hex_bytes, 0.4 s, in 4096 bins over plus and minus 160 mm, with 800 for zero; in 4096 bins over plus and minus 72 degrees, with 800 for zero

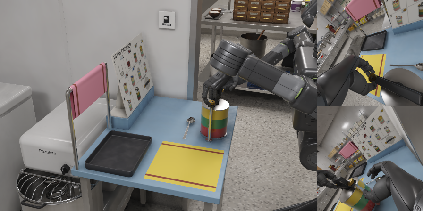R 316 655 1485, -40 21 -89, -91 0 41, 40, tips 15 20 124, 24 75 125, 6 74 125, -10 41 66, -21 39 59. L 221 625 1274, 0 100 0, 92 0 39, 20, tips 15 -27 124, 24 -62 126, 7 -62 125, -10 -40 63, -21 -39 57. Base. Camera 1642, 0 45 89, 100 0 0

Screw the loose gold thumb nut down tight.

80080080080080080095180080080080080080080080080080080080080080080080D7F67FE8007FBB7FF288008008008008008008008008008028017D37F97F57D1800800800
